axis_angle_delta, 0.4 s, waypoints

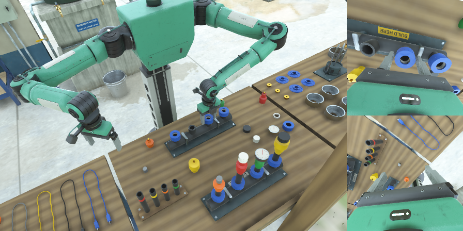R 489 -464 321, 0 0 -100, -71 -70 0, 110. L 432 47 99, -1 -1 -100, -2 100 -1, 63. Base. Camera 1093 -414 983, -64 26 -72, 48 87 -11

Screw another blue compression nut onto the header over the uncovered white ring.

right position: 0.0 0.0 0.0; rotation: 0.45 0.85 0.25 0.1
left position: 0.0 0.0 0.1; rotation: 0.01 0.00 1.00 53.4
base: 0.0 0.0 0.0
